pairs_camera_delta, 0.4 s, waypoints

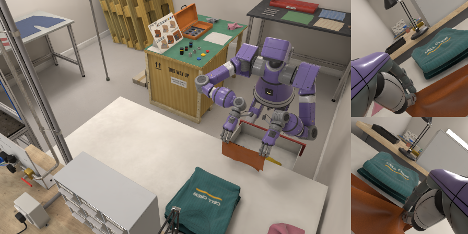R 300 134 1529, -16 89 42, -52 28 -81, 0, tips 16 42 123, 21 57 125, 4 57 125, -12 52 122. L 469 196 1438, -17 89 42, 51 -28 81, 0, tips 16 -44 121, 21 -57 125, 4 -55 123, -13 -54 122. Base. Camera 2067, -2 -75 -67

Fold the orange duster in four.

R: position x=+14 y=-17 z=+13 rotation rx=+11.2 ry=+4.7 rz=-5.5 grip=-1 thumb thumb_x=+1 thumb_y=+11 thumb_z=-4 index index_x=-1 index_y=-10 index_z=-3 middle middle_x=+0 middle_y=-4 middle_z=-2 ring ring_x=+0 ring_y=+0 ring_z=+0 | L: position x=+14 y=-17 z=+14 rotation rx=+10.9 ry=+4.9 rz=-5.6 thumb thumb_x=+1 thumb_y=-8 thumb_z=-3 index index_x=-1 index_y=+7 index_z=-2 middle middle_x=+0 middle_y=+0 middle_z=+0 ring ring_x=+0 ring_y=-1 ring_z=+0 | base forward=+0 left=+0 turn_left=+0.0
